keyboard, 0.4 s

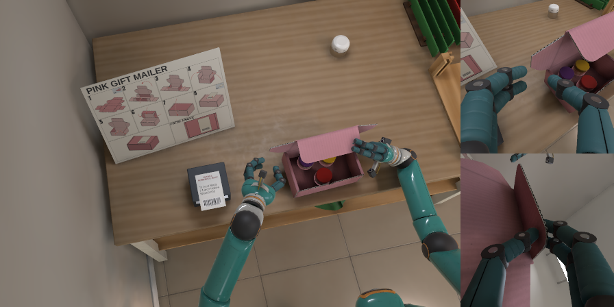R 364 1164 449, -83 -55 0, 43 -65 -62, 0, tips 0 -6 145, 12 11 147, -12 7 147. L 105 1145 372, 29 52 80, 93 1 -35, 27, tips 0 23 145, 12 -22 146, -12 -22 146. Base. Camera 2146, 0 94 34, 100 0 0

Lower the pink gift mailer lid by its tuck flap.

R> d2 f1 w1 k8 l2 thumb 0 -20 11 index 0 23 13 middle 0 18 9
